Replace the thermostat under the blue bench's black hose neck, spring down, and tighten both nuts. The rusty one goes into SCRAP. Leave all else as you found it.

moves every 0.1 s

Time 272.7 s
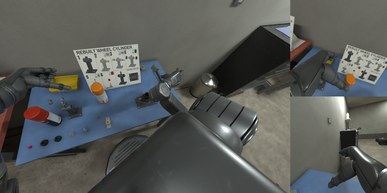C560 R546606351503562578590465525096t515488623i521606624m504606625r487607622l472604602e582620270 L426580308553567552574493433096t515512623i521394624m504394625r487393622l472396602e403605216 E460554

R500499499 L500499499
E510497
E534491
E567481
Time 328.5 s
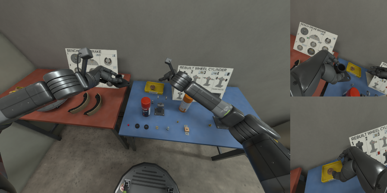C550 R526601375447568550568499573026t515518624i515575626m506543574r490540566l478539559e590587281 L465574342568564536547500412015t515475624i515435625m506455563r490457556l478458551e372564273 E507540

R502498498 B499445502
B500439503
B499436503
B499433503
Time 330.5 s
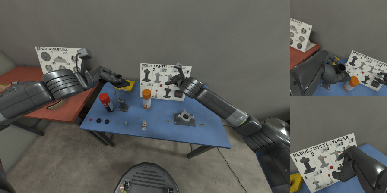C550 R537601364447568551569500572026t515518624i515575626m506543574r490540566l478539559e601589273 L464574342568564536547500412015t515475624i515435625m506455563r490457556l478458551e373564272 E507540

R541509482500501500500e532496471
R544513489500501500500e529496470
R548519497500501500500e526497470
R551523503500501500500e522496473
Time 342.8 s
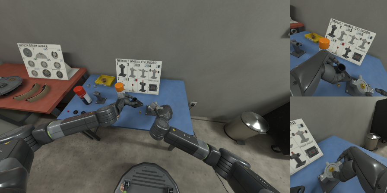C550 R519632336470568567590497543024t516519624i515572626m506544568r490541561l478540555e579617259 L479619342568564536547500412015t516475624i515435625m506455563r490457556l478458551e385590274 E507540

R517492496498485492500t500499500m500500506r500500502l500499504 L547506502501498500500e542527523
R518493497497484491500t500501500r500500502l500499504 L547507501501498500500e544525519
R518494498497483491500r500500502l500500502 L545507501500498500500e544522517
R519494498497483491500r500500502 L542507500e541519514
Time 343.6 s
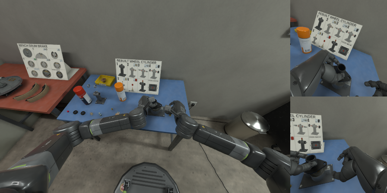C550 R534628334463582544556482581027t515518624i515575626m506544574r490540566l478539559e606602255 L510626343566563540551501414015t516475624i515435625m506455563r490457556l478458551e414605286 E507540

R517494499497483491500 L509503497
R516495499497483490500 L504502498
R516494499497483490500
R516495499497482490500e522470495
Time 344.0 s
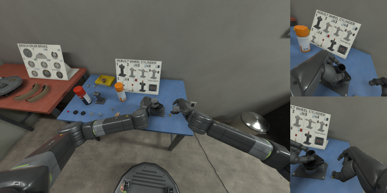C550 R541627333465588532532479592027t515518624i515575626m506544574r490540566l478539559e616591253 L512627343566564540551501414015t516475624i515435625m506455563r490457556l478458551e417606286 E507540

R515496498497483491500e519471496
R512498499498483491500
R508500499498483491500 Lt502472490
R504504500497483491500
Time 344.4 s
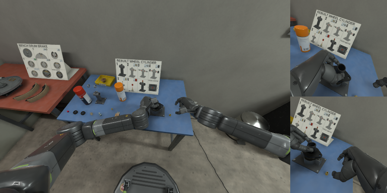C550 R545627332470593521507480598027t515518624i515575626m506544574r490540566l478539559e622581251 L512627343566564540551501414015t515475624i515435625m506455563r490457556l478458551e417606286 E507540

R500506501497483490500
R496509501497483490500
R493511501497482490500
R492513501497482491500
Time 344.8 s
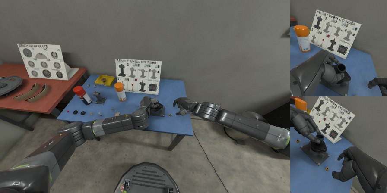C550 R544632333480597511480485597027t515518624i515575626m506544574r490540566l478539559e621577255 L512627343566564540551501414015t515475624i515435625m506455563r490457556l478458551e417606286 E507540

R492513501498483491500
R491513501498483490500
R491513501497483490500e491491519
R491512501497483490500e490490520
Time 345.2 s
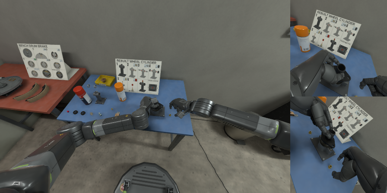C550 R541638333491600503457493590027t515518624i515575626m506544574r490540566l478539559e618575262 L512627343566564540551501414015t515475624i515435625m506455563r490457556l478458551e417606286 E507540

R492512501498484491500e490492518
R493510500498487493500
R495506500499491495500
hold
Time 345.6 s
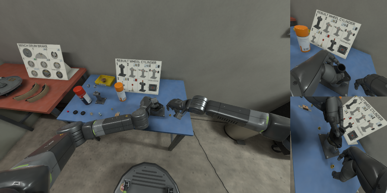C550 R539641333500600500442500582027t515518624i515575626m506544574r490540566l478539559e615572267 L512627343566564540551501414015t515475624i515435625m506455563r490457556l478458551e417606286 E507540

hold
R500499499500500500500
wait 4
R499499499 L498499499
hold
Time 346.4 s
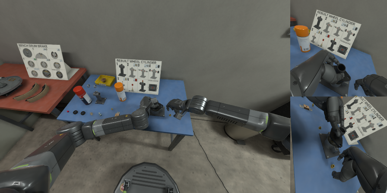C550 R539641333500600500442500581027t515518624i515575626m506544574r490540566l478539559e614572268 L512627343566564540551501414015t515475624i515435625m506455563r490457556l478458551e417606286 E507540

R498499499
hold
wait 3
L500499500499499499500t504473491
L501500500
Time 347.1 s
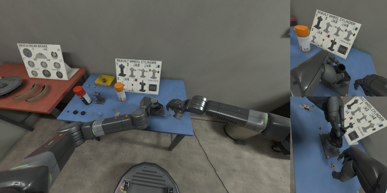C550 R539641333500600500442500581027t515518624i515575626m506544574r490540566l478539559e614572268 L512627343566563540551500414015t515475624i515435625m506455563r490457556l478458551e417606286 E507540

L501501499499499499500
L501502499499499499500
L500502499
L500503499500499500500
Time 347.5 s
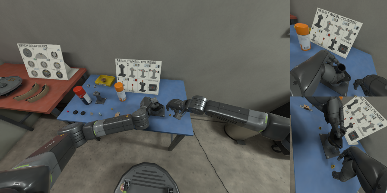C550 R539641333500600500442500581027t515518624i515575626m506544574r490540566l478539559e614572268 L512628343566563540552499415015t516475624i515435625m506455563r490457556l478458551e417607285 E507540

L500505499
L500507499
L500508500
L499507500
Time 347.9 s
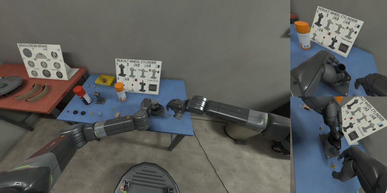C550 R539641333500600500442500581027t515518624i515575626m506544574r490540566l478539559e614572268 L512631343566563540553499415015t516475624i515435625m506455563r490457556l478458551e418608284 E507540

L499505499
L499502499
hold
hold
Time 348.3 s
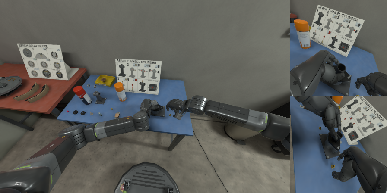C550 R539641333500600500442500581027t515518624i515575626m506544574r490540566l478539559e614572268 L512632343566563540553499415015t516475624i515435625m506455563r490457556l478458551e418609284 E507540

Lt502479494i503521493
L499498499t501493498i501507498
Lt500501500i500499500
Lt500501500i500499500
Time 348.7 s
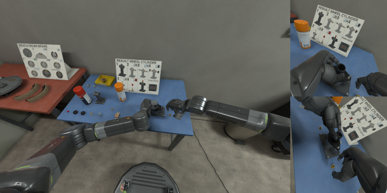C550 R539641333500600500442500581027t515518624i515575626m506544574r490540566l478539559e614572268 L512632343566563540553499415018t515476624i515433626m506455563r490457556l478458551e418609284 E507540

L497497498t500502500i500499500e497496502
L494494496t500502500i500498500
L488488493t500505500i500494500m500501502r500501501l500501501
L484485490500501500500t500508500i500490500m500501505r500500503l500500503
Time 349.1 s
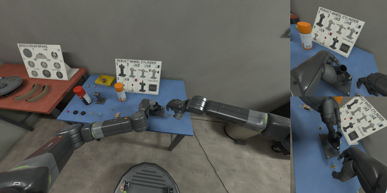C550 R539642333500600500442500581027t515518624i515575626m506544574r490540566l478539559e614572268 L510630342566563540553499415022t515479624i515430626m506455564r490457556l478458551e415608284 E507540

L482485491500503502500t500506500m500502507r500501504l500501504
L482488493501506505500t500503500m500501507r500501503l501502506
R500499500 L484492497502510507500m500500505r500503504l501502504
L486496500502514509500m500499503r500502504e475478505
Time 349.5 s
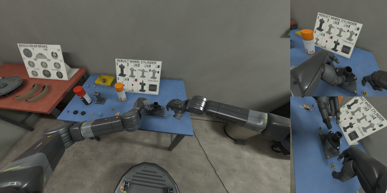C550 R539642333500600500442500581027t515518624i515575626m506544574r490540566l478539559e614572268 L503626339565568535544504410031t515485624i515422626m506457572r490460562l478460557e407603283 E507540

L486498502502516511500t500499500m500500502r500502503l500500502
L487499503502516511500r500500502
L487499502502516511500m500500501r500500502l501500501
L488499502502516511500
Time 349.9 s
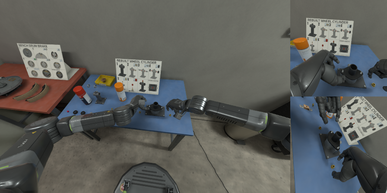C550 R539641333500600500442500581027t515518624i515575626m506544574r490540566l478539559e614572268 L497626339560577522521512403030t515484624i515422626m506457574r490460565l479460559e398594285 E507540

L487499502502516512500r500499501
L488500503502516512500
L488500503502517512500
L488500502502517512500e489474505
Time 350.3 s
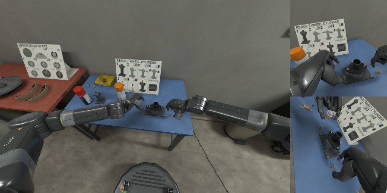C550 R539641333500600500442500581027t515518624i515575626m506544574r490540566l478539559e614572268 L493627340552584513500515401030t515484624i515422626m506456574r490460566l479460559e392585286 E507540

L488500502502516512500e491474506
L489501502502516511500
L491503501501516511500
L492504501502516511500
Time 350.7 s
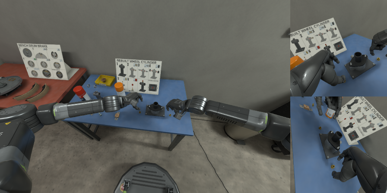C550 R539642333500600500442500581027t515518624i515575626m506544574r490540566l478539559e615572268 L488628341540592505475516404030t515484624i515422626m506456574r490460566l479460559e389575288 E507540

L495506500502516512500
L497508499502516512500
L500510498502516512500
L500512498502516511500
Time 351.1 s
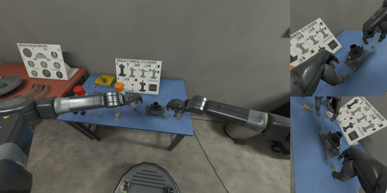C550 R539641333500600500442500581027t515518624i515575626m506544574r490540566l478539559e615572268 L486632341523597500449512415030t515484624i515422626m506456574r490460566l479460559e390570291 E507540

L501514498502516511500e512487513
L502514498502517512500
L502513498502516512500
L502513498502515511500
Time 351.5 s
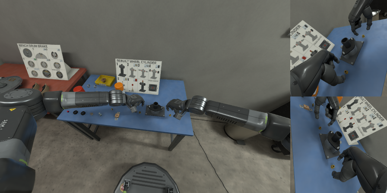C550 R539642333500600500442500581027t515518624i515575626m506544574r490540566l478539559e614572268 L486639340507600499430504428030t515484624i515422626m506456574r490460566l479460559e395565296 E507540

L501510498502512508500
L501506499501508506500
L500503499500504503500
L500500499
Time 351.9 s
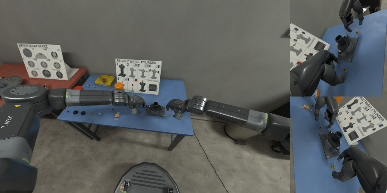C550 R539642333500600500442500581027t515518624i515575626m506544574r490540566l478539559e614572268 L486641340500600500423500436030t515484624i515422626m506456574r490460566l479460559e399563299 E507540

hold
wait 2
R500504499500501500500t500505500i500494500 L500504499t500495500i500506500
R500509499 L500509498
R499514499500502500500t499505500i499493500 L500515498500499500500i500506500
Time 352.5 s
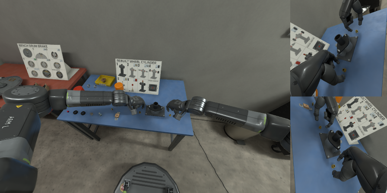C550 R539644333500600500443500582021t516521624i516571626m506544574r490540566l478539559e614573268 L486643340500600500423500436025t515481624i515426626m506456574r490460566l479460559e399564299 E507540

R499515500500502500500t499504500i499493500 L500516499t500496500i500506500
R499512499t500504500i500493500 L501513499i500506500
R500507499t500504500i501492500 L501507499t500496500i500507500
Rt500505500i501492500 L500502499t500496500i500507500
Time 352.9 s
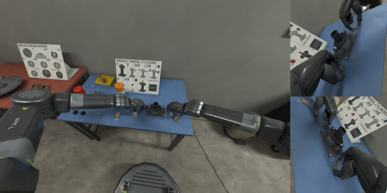C550 R539649333500600500444500583012t515526624i515562626m506544574r490540566l478539559e613576268 L486649339500600499424500435017t515477624i515433626m506456574r490460566l479460559e400568299 E507540

Rt500505500i501492500 Lt499496500i500507500
R500500499t500505500i501492499 Lt500496500i501507500
Rt500505500i501493499 L500500499t500496500i501507500
Rt500503500 Lt500495500i501507500
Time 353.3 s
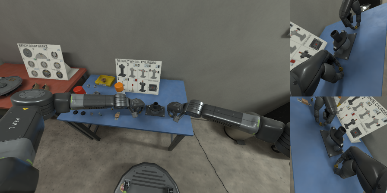C550 R539649333500600500444500583003t515531625i516555626m506544574r490540566l478539559e613576268 L486649340500600500424500435008t515472624i516442626m506456574r490460566l479460559e400568299 E507540

Rt500504499i501494498 Lt500495500i501508499
Rt501509497i502490496m500500497r500500498l501500498 Lt500495500
Rt501512496i502488495r500500497 Lt500499500
Rm500500497r500500497l501500497 Lt500494498i501508497m500500499r500500499
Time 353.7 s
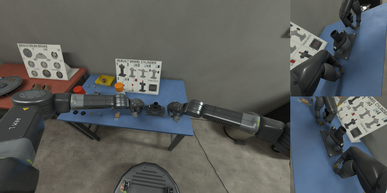C550 R539649333500600500444500583002t515532624i517553626m506544572r490540564l479539558e613576268 L486649340500600500424500435003t515469625i516446626m506456574r490460566l479460559e400568299 E507540

Rt502513497i502488496m500500497r500500497 Lt501490497i502512496m500500497r500500497l500500497
Rm500500497r500500497l500500498 Lt501487496i502513495
Rm500500497r500500497l500500498 Lm500500497r500500497
Lm500500497r500500497l501499498
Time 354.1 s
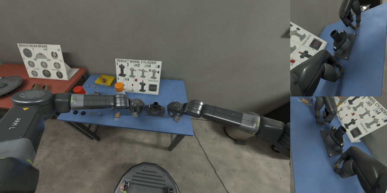C550 R539649333500600500444500583002t515532625i517553626m506544568r490540561l479540555e613576268 L486649340500600500424500435002t515469624i516447626m506456571r490460563l479460557e400568299 E507540

R500498499m500500497r500501497l500501498 L500498499m500500497l501499498
R500496499 L500495499t502488497m500500497r500500497l500499498
R500491500t502512496m500500497l500501498 L500490500
R499484500r499501498l500501498 L500484500m500500497r500499497l500500498
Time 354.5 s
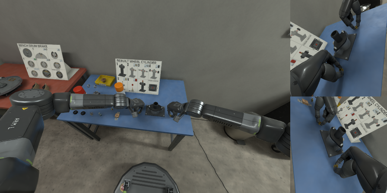C550 R539648333500600500444500583001t515532625i517553626m506544565r490541558l479541553e613576268 L486648339500600500424500435002t515469624i516448626m506456567r490460559l479459554e400568299 E507540

R498480500 L502480500e499487502
R496477501m500501499r500501499l500501499 L504477500i502512496m500500497r500499498l500499498e501486504
R493476504500499500500 L508476501e504486505
R490476506500498500500m500501499r500502499 L512476502500501500500e507488506
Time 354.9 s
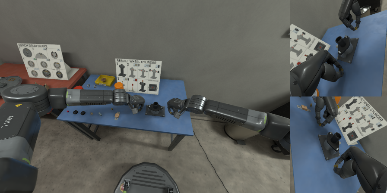C550 R538639334500600500444500583002t515532624i517553626m506545563r490542556l478542551e614572269 L488639340500600500424500435002t515468624i516447626m506456564r490459557l478458552e399562300 E507540

R485478507500498500500 L516478504t502488496m500499499r500499499l500500499e511489508
R483483508 L519483505
R480489511500499500500 L522489506
R477493513 L526494507
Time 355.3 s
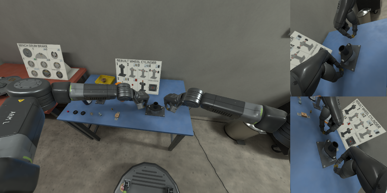C550 R531632338500600500442500582002t515532624i517553626m506545563r490543555l478542551e610570274 L495633342500600500423500436002t515468624i516447626m506455563r490458556l478458551e405559303 E507540

R478498511e482499517 L524498506
R483499508 L519500504
R491499505 L511499503
R496499502
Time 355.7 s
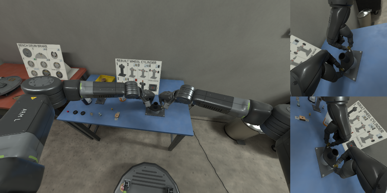C550 R525632341500600500442500581002t515532624i517553626m506545563r490543555l478542551e604570279 L503632344500600500423500436002t515468624i516447626m506455563r490458556l478458551e412560306 E507540

hold
hold
hold
Rt503512496 L500499499501500499500
R499500500 L500500500
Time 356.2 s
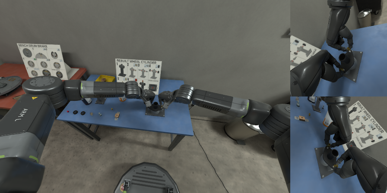C550 R524632342500600500442500581002t515532624i517553626m506545563r490543555l478542551e604570279 L503632344500600500423500436002t515468624i516447626m506455563r490458556l478458551e412561306 E507540

R498501501 L501501500501500498500
R498503501 L501503500501500497500
R499505501 L501505500
R499506500 L500506500
